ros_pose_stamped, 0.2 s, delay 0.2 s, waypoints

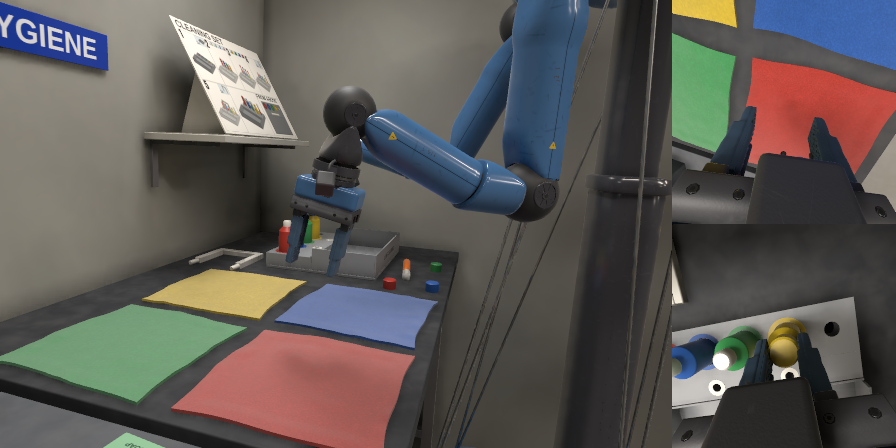R 616 -269 125, 34 0 -94, -1 -100 0, 29. L 378 375 143, 21 0 -98, -98 -1 -21, 56. Base. Camera 149 1000 312, 29 -94 -17, -95 -31 4
right_pose: {position: {x: 0.6164, y: -0.2685, z: 0.1250}, orientation: {x: -0.985, y: 0.003, z: -0.174, w: 0.000}}
right_gripper: {position: 0.0285}
left_pose: {position: {x: 0.3782, y: 0.3752, z: 0.1431}, orientation: {x: -0.705, y: 0.701, z: -0.075, w: 0.075}}
left_gripper: {position: 0.0560}
base: {forward: 0.0000, left: 0.0000, turn_left: 0.000}

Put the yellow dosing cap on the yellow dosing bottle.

right_pose: {position: {x: 0.6165, y: -0.2685, z: 0.1227}, orientation: {x: -0.985, y: -0.002, z: -0.173, w: 0.000}}
right_gripper: {position: 0.0010}
left_pose: {position: {x: 0.3781, y: 0.3752, z: 0.1432}, orientation: {x: -0.705, y: 0.701, z: -0.075, w: 0.075}}
base: {forward: 0.0001, left: 0.0000, turn_left: 0.000}
